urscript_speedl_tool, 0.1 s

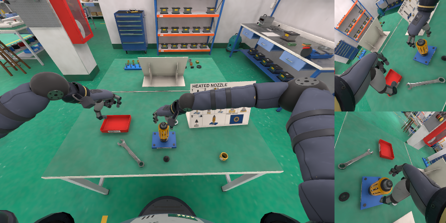R -19 508 368, -1 100 0, -87 0 49, 78, tips 15 0 124, 24 93 125, 7 93 125, -10 40 66, -22 40 59. L -238 378 337, 0 100 0, -49 0 -87, 38, tips 15 -10 114, 15 -83 115, 7 -44 74, -10 -40 66, -21 -39 60. Base. Head 0 48. Camera 686, 0 74 67, 100 0 0

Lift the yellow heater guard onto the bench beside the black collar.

speedl(in_tool([0.006, -0.006, 0.059, 0.00, 0.00, 0.00]), a=5) # right
rq_move(49) # right
set_thumb([0.000, 0.000, 0.000]) # right
set_index([0.000, 0.000, 0.000]) # right
set_middle([0.000, 0.000, 0.000]) # right
set_ring([0.000, 0.000, 0.000]) # right
set_little([0.000, 0.000, 0.000]) # right
speedl(in_tool([0.000, 0.000, 0.000, 0.00, 0.00, 0.00]), a=5) # left
rq_move(153) # left
set_thumb([0.000, 0.000, 0.000]) # left
set_index([0.000, 0.000, 0.000]) # left
set_middle([0.000, 0.000, 0.000]) # left
set_ring([0.000, 0.000, 0.000]) # left
set_little([0.000, 0.000, 0.000]) # left
set_base([0.000, 0.000, 0.00])
set_head([0.00, 0.00])
